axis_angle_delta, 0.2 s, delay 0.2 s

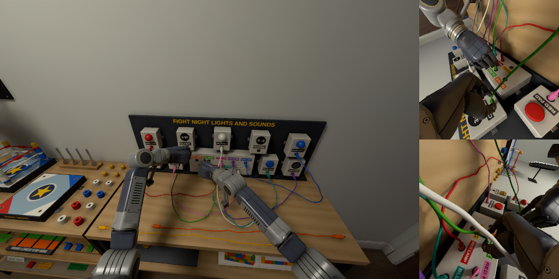R 677 60 107, 92 -1 -38, 1 100 0, 8, tips 15 31 125, 15 63 126, 7 44 73, -10 40 65, -21 39 59. L 678 177 189, 93 7 -36, 0 98 18, 8, tips 14 -31 124, 15 -63 126, 6 -44 74, -10 -40 66, -21 -39 59. Base. Camera 124 8 627, 84 7 -54, 8 -100 0

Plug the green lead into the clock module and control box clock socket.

right position: 0.0 -0.5 0.1; rotation: 0.08 -0.98 0.20 2.5; gripper: 0.2; thumb: 0.1 0.5 -0.1; index: 0.1 -0.4 0.0; middle: -0.1 0.0 0.0; ring: 0.0 0.0 0.0; little: 0.0 0.1 0.0
left position: 0.1 0.1 0.0; rotation: -0.18 -0.95 -0.25 2.0; gripper: 0.1; thumb: 0.1 -0.4 -0.1; index: 0.0 0.5 -0.1; middle: 0.0 0.0 0.0; ring: 0.0 0.0 0.0; little: 0.0 0.0 0.0
